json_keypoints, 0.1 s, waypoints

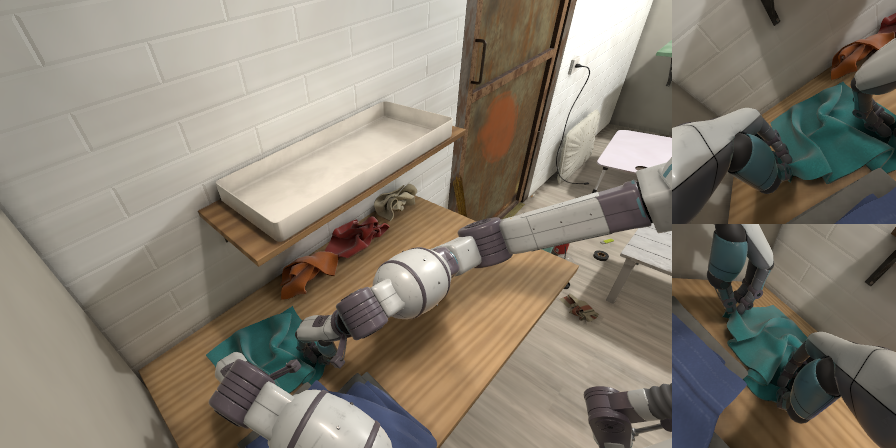R 878 80 19, 3 0 -100, 96 -29 3, 4, tips 24 52 147, 30 73 151, 6 79 152. L 1003 217 52, 6 -4 -100, -82 57 -7, 0, tips 23 -53 151, 30 -72 155, 6 -65 152. Base. Camera 617 558 844, 27 -75 -61, -96 -25 -11
{"right": {"points": [874.0, 80.7, 139.2, 866.1, 83.7, 18.9, 888.9, 76.9, 19.6], "thumb": [23.7, 51.8, 147.5], "index": [30.0, 72.7, 151.2], "middle": [6.1, 79.4, 151.6]}, "left": {"points": [996.7, 221.6, 171.8, 995.2, 222.9, 51.4, 1011.6, 211.5, 52.8], "thumb": [22.8, -52.7, 150.9], "index": [30.3, -71.6, 154.8], "middle": [5.8, -65.4, 152.2]}, "base": [0.0, 0.0, 0.000]}

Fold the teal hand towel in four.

{"right": {"points": [875.7, 79.9, 136.4, 869.7, 82.4, 16.1, 888.8, 76.6, 16.7], "thumb": [23.3, 55.6, 147.2], "index": [29.9, 66.7, 149.2], "middle": [6.1, 74.1, 151.7]}, "left": {"points": [996.8, 221.3, 171.9, 995.2, 223.0, 51.5, 1011.5, 211.5, 52.8], "thumb": [25.1, -78.7, 138.9], "index": [29.0, -48.5, 144.8], "middle": [6.0, -60.2, 149.3]}, "base": [-0.1, 0.0, 0.000]}
